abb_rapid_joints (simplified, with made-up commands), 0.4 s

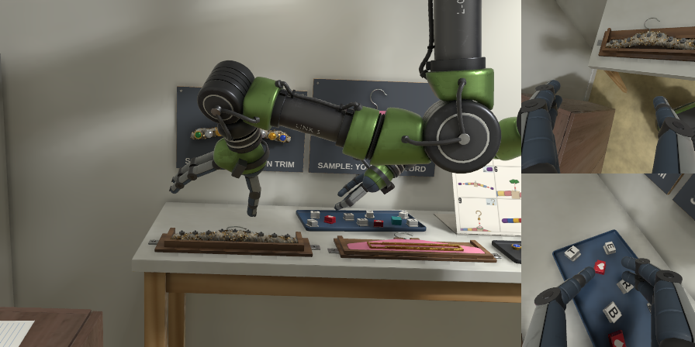R joints 7 -6 87 50 -73 21, 544 -154 66, 73 20 -65, 45 -86 25, 37, tips 0 -27 146, 12 27 147, -12 27 147. L joints 39 -14 118 36 -112 15, 415 338 169, 65 -2 -76, -45 -82 -36, 126, tips 0 75 145, 12 -74 147, -12 -74 147. Torso joints 773. Base. Camera -402 922 422, 75 -63 -20, -64 -77 4
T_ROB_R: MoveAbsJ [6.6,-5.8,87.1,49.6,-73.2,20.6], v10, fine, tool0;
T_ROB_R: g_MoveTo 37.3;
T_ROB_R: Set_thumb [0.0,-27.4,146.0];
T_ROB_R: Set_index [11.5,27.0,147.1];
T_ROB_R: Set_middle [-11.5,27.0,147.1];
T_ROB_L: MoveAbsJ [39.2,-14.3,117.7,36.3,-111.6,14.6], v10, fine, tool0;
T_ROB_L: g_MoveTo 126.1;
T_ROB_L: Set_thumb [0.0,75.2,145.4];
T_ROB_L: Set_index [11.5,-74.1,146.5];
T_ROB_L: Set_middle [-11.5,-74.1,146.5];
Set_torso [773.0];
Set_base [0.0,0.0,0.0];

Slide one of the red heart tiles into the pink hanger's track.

T_ROB_R: MoveAbsJ [2.7,-3.6,82.2,49.7,-66.8,20.2], v80, fine, tool0;
T_ROB_R: g_MoveTo 10.2;
T_ROB_R: Set_thumb [0.0,-8.4,140.3];
T_ROB_R: Set_index [11.5,11.0,142.9];
T_ROB_R: Set_middle [-11.5,11.0,142.9];
T_ROB_L: MoveAbsJ [39.3,-14.3,117.7,36.3,-111.6,14.5], v10, fine, tool0;
Set_base [0.1,0.0,0.0];
